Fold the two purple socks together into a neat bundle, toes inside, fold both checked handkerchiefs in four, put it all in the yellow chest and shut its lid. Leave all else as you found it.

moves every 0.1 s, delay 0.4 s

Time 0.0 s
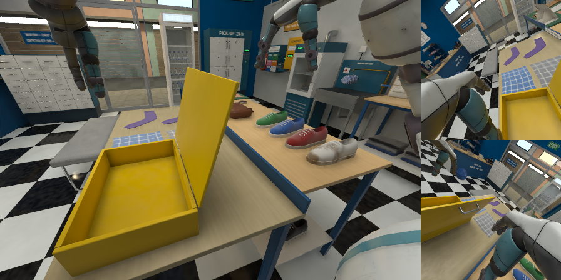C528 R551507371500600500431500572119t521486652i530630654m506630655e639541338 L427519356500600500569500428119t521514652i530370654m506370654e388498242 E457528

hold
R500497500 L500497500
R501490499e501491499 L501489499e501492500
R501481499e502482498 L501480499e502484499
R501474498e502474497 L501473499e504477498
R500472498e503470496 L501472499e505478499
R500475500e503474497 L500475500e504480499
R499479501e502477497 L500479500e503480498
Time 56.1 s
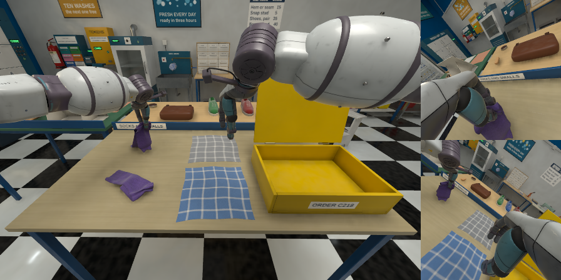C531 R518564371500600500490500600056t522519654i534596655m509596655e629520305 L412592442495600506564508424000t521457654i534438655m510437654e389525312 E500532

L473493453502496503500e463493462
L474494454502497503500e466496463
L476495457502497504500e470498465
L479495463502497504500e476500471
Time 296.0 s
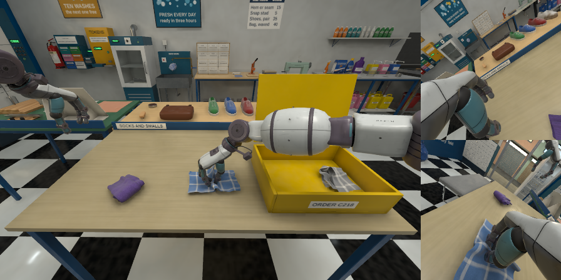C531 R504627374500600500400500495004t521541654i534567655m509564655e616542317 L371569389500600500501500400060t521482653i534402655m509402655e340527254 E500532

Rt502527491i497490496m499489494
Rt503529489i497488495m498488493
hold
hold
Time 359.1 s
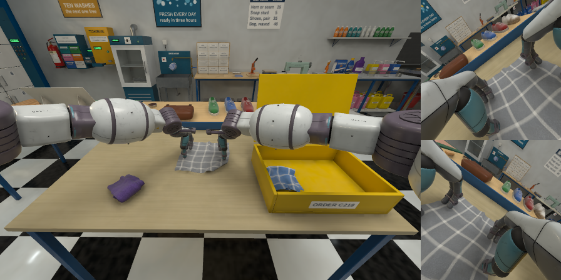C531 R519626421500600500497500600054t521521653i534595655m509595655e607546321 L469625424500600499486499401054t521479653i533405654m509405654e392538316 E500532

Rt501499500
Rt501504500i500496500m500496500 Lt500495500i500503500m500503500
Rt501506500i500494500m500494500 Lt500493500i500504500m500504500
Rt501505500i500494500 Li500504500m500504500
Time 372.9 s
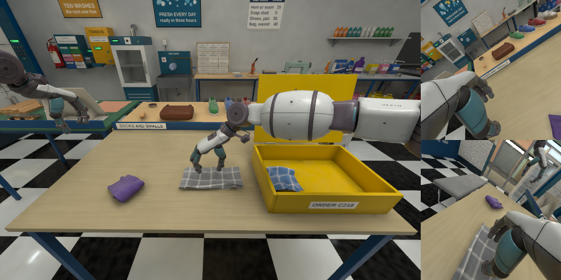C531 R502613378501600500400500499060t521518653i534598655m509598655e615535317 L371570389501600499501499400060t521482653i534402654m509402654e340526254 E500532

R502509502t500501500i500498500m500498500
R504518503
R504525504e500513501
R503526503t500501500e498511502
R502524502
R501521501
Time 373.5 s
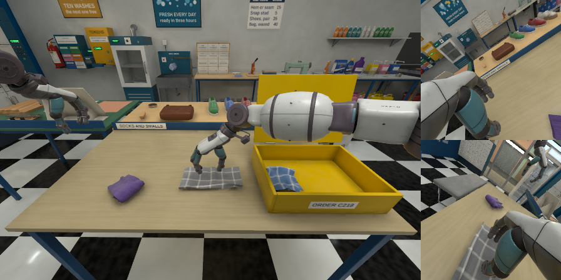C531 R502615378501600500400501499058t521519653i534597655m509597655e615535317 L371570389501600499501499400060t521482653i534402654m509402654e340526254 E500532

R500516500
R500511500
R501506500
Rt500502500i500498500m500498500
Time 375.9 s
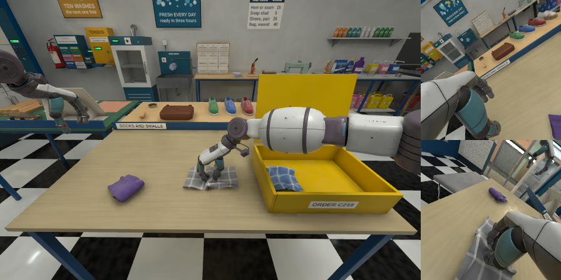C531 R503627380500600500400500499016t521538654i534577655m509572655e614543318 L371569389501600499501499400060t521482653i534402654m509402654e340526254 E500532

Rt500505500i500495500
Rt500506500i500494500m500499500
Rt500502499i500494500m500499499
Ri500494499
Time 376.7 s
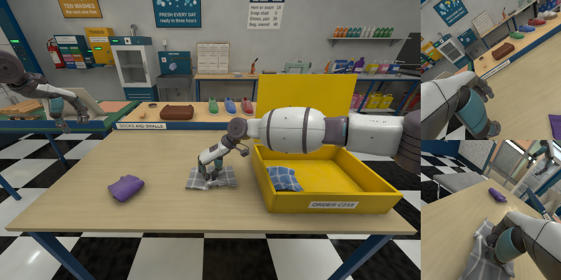C531 R503627380500600500400500499000t521545654i534566655m509564655e614543318 L371569389501600499501499400060t521482653i534402654m509402654e340526254 E500532

hold
hold
hold
hold
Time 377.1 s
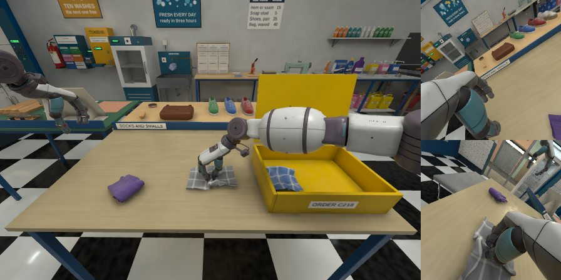C531 R503627380500600500400500499000t521547654i534565655m509565656e614543318 L371569389501600499501499400060t521482653i534402654m509402654e340526255 E500532

R501499500
R501489500e501491499
R500476500499502500500e502482498
R500464500500505500500e503476497
R499455499500508500500e506470494
R499449499500511500500e508467492
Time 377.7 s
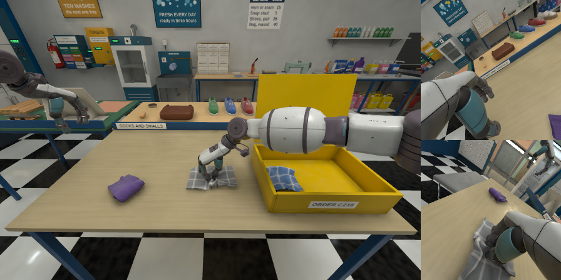C531 R503627379500600500400500499000t521547654i535565655m509565656e614543318 L371569389501600499501499400060t521482653i534402654m509402654e340526254 E500532

R503448497500513500500e510463488
R510448495500513500500e515462483
R519454489499513500500e522466477
R525456485500513500500e527469472
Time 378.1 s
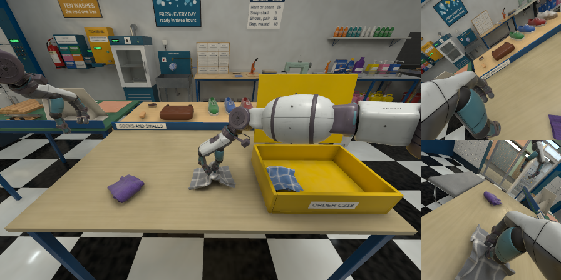C531 R503614379500600500400500505000t521548654i535565655m509565656e616534316 L371569389501600499501499400060t521482653i534402654m509402654e340526254 E500532

R530460483500513500500e529470468
R531461483500513500500
R529465484500513500500
R526471485499513500500
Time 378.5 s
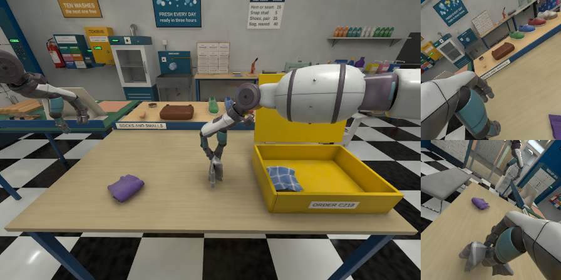C531 R507593377500600500403500524000t521548654i535565655m509565656e622518309 L371569389501600499501499400060t521482653i534402654m509402654e340526254 E500532

R521477489499513500500e518490477
R516483492499512500500e514496483
R508491496500508499500e508501492
Re502501498
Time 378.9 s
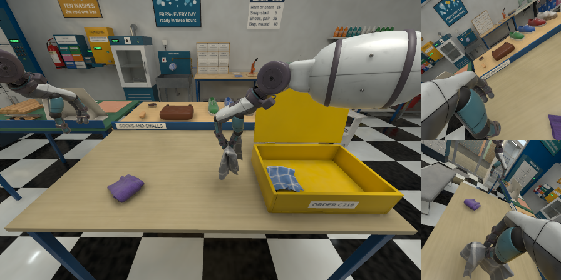C531 R519577370500600500409500542000t521548654i535565655m509565656e634508296 L371569389501600499501499400060t521482653i534402654m509402654e340526254 E500532

hold
hold
R500499500
hold
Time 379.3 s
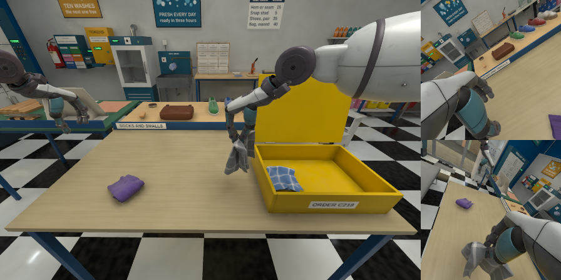C531 R526569366500600500417500556000t521548654i535565655m509565656e641506288 L371569389501600499501499400060t521482653i534402654m509402654e340526254 E500532

hold
hold
hold
hold
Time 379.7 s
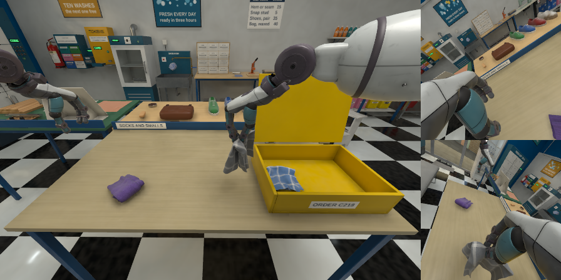C531 R526569366500600500417500556000t521548654i535565655m509565656e641505288 L371569389501600499501499400060t521482653i534402654m509402654e340526254 E500532

hold
hold
hold
hold
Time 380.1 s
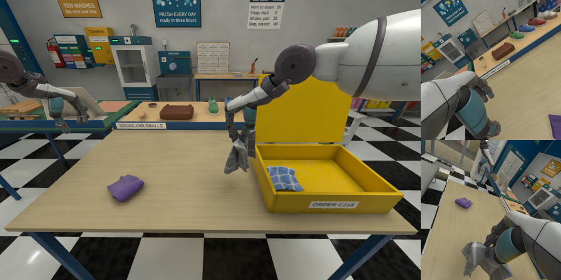C531 R526569366500600500417500556000t521548654i535565655m509565656e640505288 L371569389501600499501499400060t521482653i534402654m509402654e340526254 E500532

hold
hold
hold
hold
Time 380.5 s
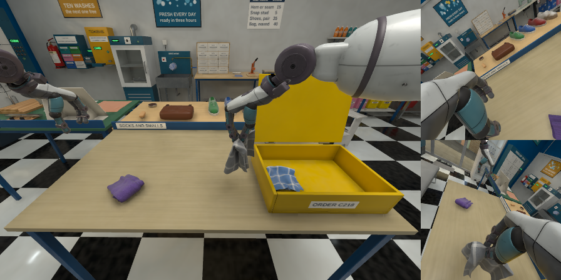C531 R526569366500600500417500556000t521548654i535565655m509565656e640505288 L371569389501600499501499400060t521482653i534402654m509402654e340526254 E500532

hold
hold
hold
hold
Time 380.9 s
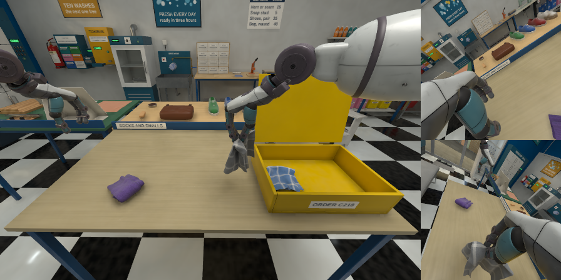C531 R526569366500600500417500556000t521548654i535565655m509565656e640505288 L371569389501600499501499400060t521482653i534402654m509402654e340526254 E500532

hold
R511500499500505500500e509508494
R524499498500510500500e518514486
R538499497500512501500e525513476
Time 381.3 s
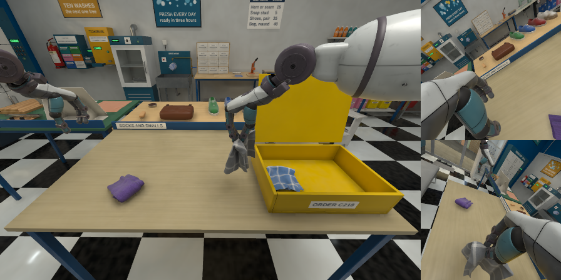C531 R526569366500600500417500556000t521548654i535565655m509565656e640505288 L371569389501600499501499400060t521482653i534402654m509402654e340526254 E500532

R545498495500512501500e528516471
R551498495500512500500e529522469
R553499495500512499500
R553498497500512499500
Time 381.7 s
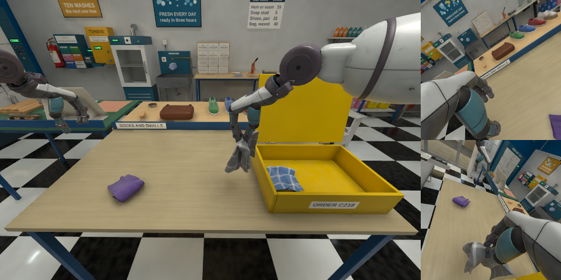C531 R531569366501600500421501562000t521548654i535565655m509565656e644508286 L371569389501600499501499400060t521482653i534402654m509402654e340526254 E500532

R552498496500512500500
R553499496500512500500e521521467
R554499497500512499500
R554499499499512499500
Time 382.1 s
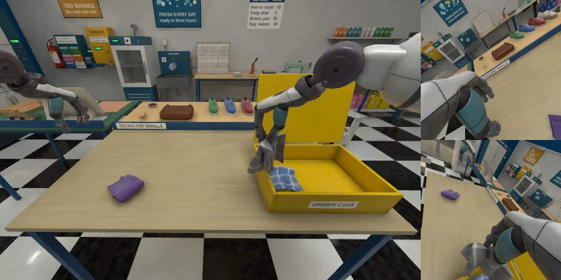C531 R551568364500600500433500574000t521548654i535565655m509565656e656516273 L371569389501600499501499400060t521482653i534402654m509402654e340526254 E500532

R553499499499512500500
R553500499500512499500
R554500498500512499500i497491496e510512473
R554500498500512499500e509510473
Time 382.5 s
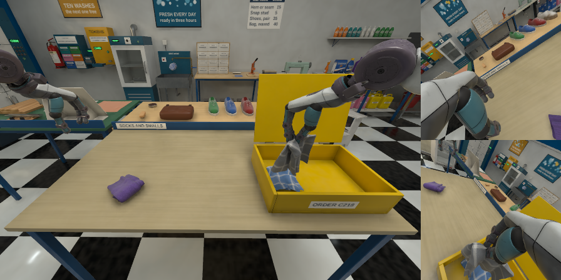C531 R573568363500600500447500585000t521548654i535565655m509565656e665524259 L371569389501600499501499400060t521482653i534402654m509402654e340526254 E500532

R553500498500512500500t503526490e508514476
R553501499500512500500
R554500499500512499500
R553501498500512499500
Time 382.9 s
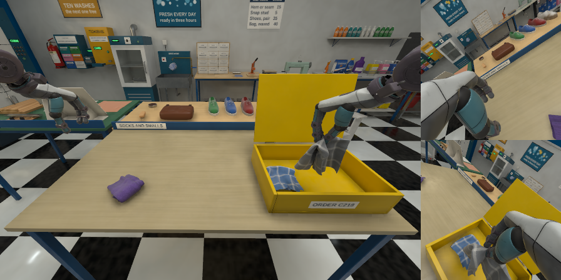C531 R595568362500600500463500593000t521549654i534564654m509565656e671530247 L371569389501600499501499400060t521482653i534402654m509402654e340526254 E500532

R551506497500512499500
R543519494500512499500
R533533491500511499500
R518544488500507499500
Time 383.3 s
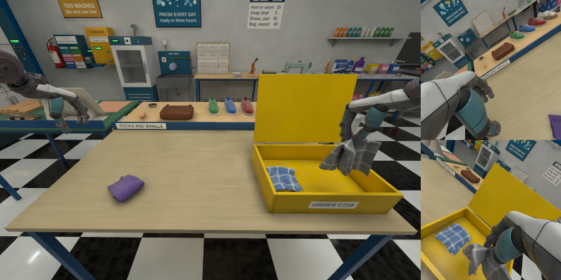C531 R618568362499600500479500598000t521549654i534564654m509565656e674536237 L371569389501600499501499400060t521482653i534402654m509402654e340526254 E500532

R506548487
R500545488
R500539491500500500500
R500531503499500500500
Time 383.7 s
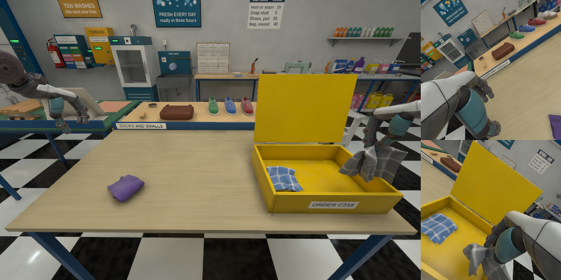C531 R636575359499600500496500600000t521549654i534564654m509565656e675541228 L371569389501600499501499400060t521482653i534402654m509402654e340526254 E500532

R500526516498500500500
R499523524497500500500
R499524527496500500500
R500524527496500500500e495491533 Le500500499
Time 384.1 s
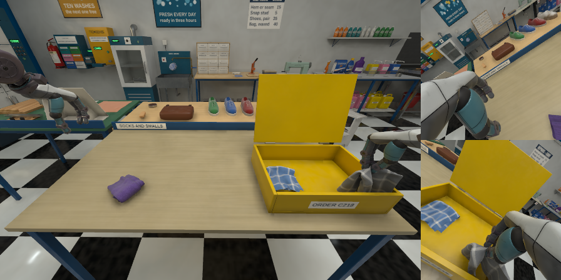C531 R638594355500600499499501600000t521549654i534564654m509565656e676545221 L371569389501600499501499400060t521482653i534402654m509402654e340526254 E500532

R500523527497500500500
R500520527498500500500
R499522527497500500500
R500520529497500499500
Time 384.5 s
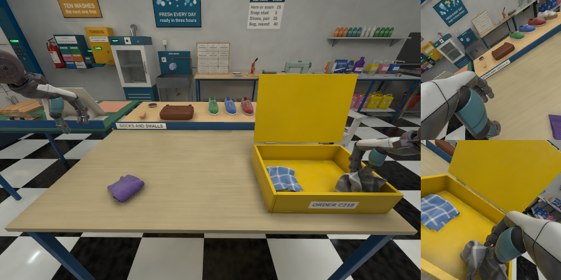C531 R638605364500600494499506600000t521549654i534564654m509565656e674543235 L371569389501600499501499400060t521482653i534402654m509402654e340526254 E500532

R500520529497500499500e489495536
R499517527498500500500e489495532
R499514524498500500500
R500511519497500500500
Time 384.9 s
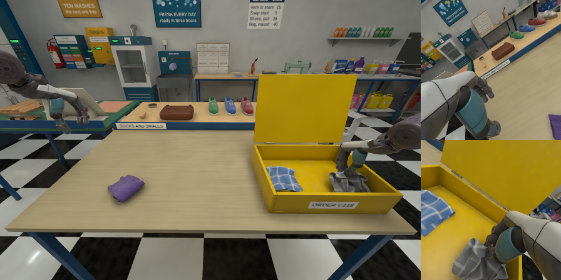C531 R638614374499599490499510599000t521549654i534564654m509565656e672541246 L371570389501600499501499400060t521482653i534402654m509402654e340526254 E500532

R500508515497500499500t503525490
R500505508t502516494i498497498m499493495
Rt501498498i500510500m500507498
Rt500485499i499511499m500514498
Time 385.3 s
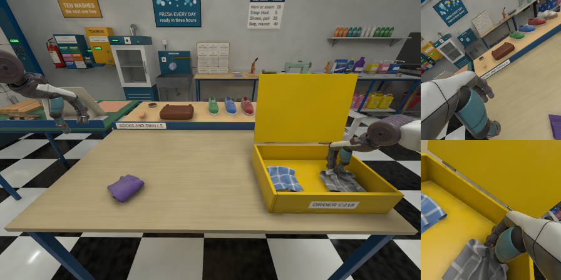C531 R638621385499599485498515599000t521549654i534564654m509565656e667539259 L371569389501600499501499400060t521482653i534402654m509402654e340526254 E500532

Rt500481500i500516500m500517499
Rt499486501i500512501
Rm500505501
hold
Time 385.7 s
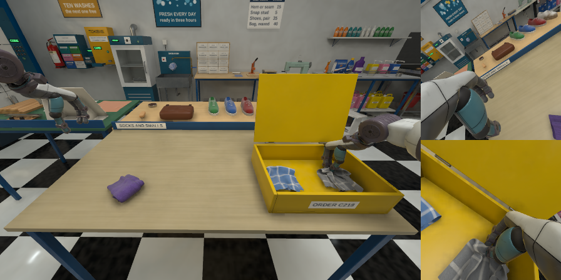C531 R638623389500598482499518598000t521550653i533567654m509567655e664539265 L371569389501600499501499400060t521482653i534402654m509402654e340526254 E500532

hold
hold
hold
R500493508
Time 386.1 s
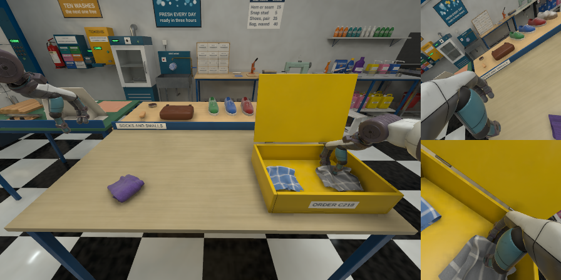C531 R638623389500598482499518598031t521532653i533583655m509584654e664539265 L371569389501600499501499400060t521482653i534402654m509402654e340526254 E500532

R500484514
R499469511
R499457501e500487496
R498448493e504484488
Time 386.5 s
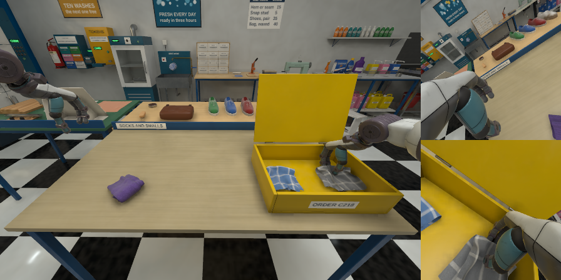C531 R638622390500598482499518598031t521532653i533583655m509583655e664539265 L371569389501600499501499400060t521482653i534402654m509402654e340526254 E500532

R494448488e505487486
R478461487e503490491
R461475489e499491500
R449488491e496490506
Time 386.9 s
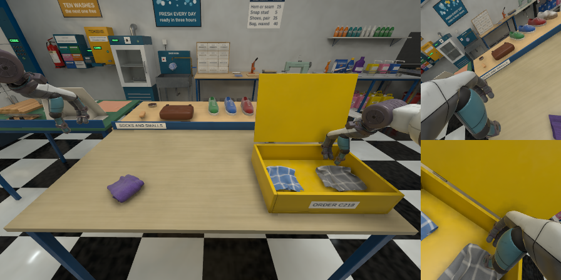C531 R637609392500598482499518598031t521532653i533583655m509583655e663536266 L371569389501600499501499400060t521482653i534402654m509402654e340526254 E500532

R445496493
R444498494500498501500
R445500493500495501500t500499500i500502500m500502500
R446500493501494501500t500496500i500504500m500505500e492495514
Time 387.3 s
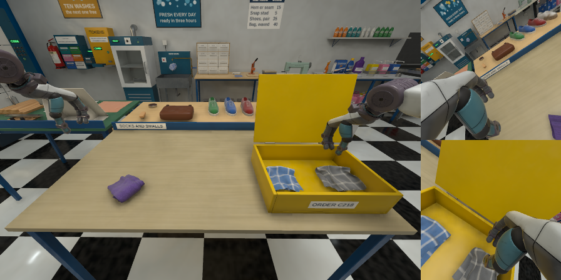C531 R626594387500599483499517599031t521532653i533583655m509583655e664531263 L371569389501600499501499400060t521482653i534402654m509402654e340526254 E500532

R445500494501493501500t500499500i500501500m500502500e491493515
R445500494501493501500t500496500i500503500m500504500e489494518
R445499494501493501500t501494500i500506500m500506500e488494519
R445499493501493501500t501493500i500507500m500506500e487494520
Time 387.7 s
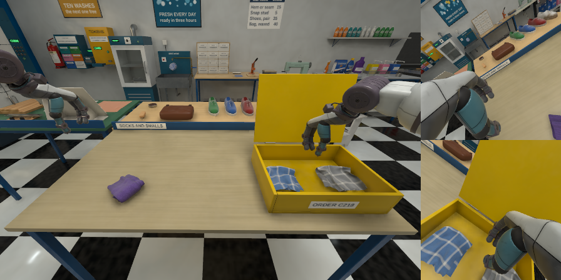C531 R600594384501599484493517598034t521531653i533585655m509585655e661529269 L371569389501600499501499400060t521482653i534402654m509402654e340526254 E500532

R445499493501493501500t500495500m500504500e485492521
R445499493501494501500e484493522
R445500493501494501500e482493523
R445499494501493502500e481495524
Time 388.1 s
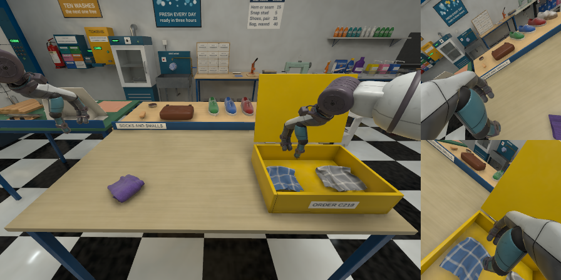C531 R580593381502599485485515598044t521526653i533590655m509591655e658527274 L371569389501600499501499400060t521482653i534402654m509402654e340526254 E500532

R446500493501493501500e479496525
R445499494502493501500e477493525
R445501493501493501500e475495526 L500501500
R445499494501493501500e473494526
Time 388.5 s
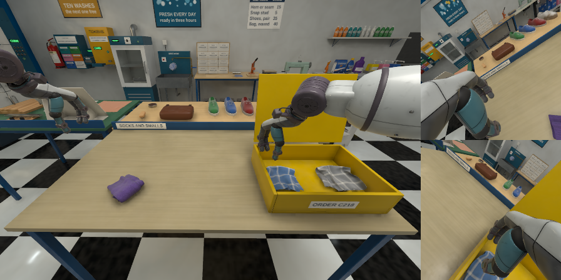C531 R557593378502599487475513596050t521523653i533593655m509593655e650523284 L371569389501600499501499400060t521482653i534402654m509402654e340525254 E500532

R445499493501493501500e472496526
R445499493502493501500e469495526
R446499493502494502500e469494524
R446500493501494502500e467496524
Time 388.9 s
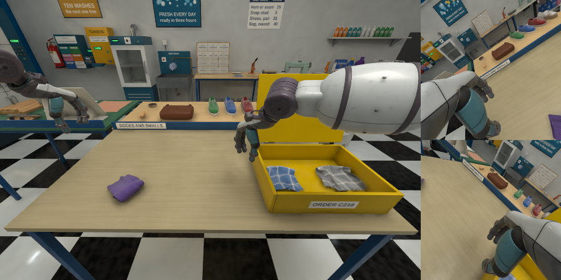C531 R532592375503599489464511593050t521523653i533593655m509593655e637520297 L371569389501600499501499400060t521482653i534402654m509402654e340526254 E500532

R446500493501493501500e465498524
R445500494501493501500e462498524
R445499494502493501500e462497522
R445499493502493501500e460498521
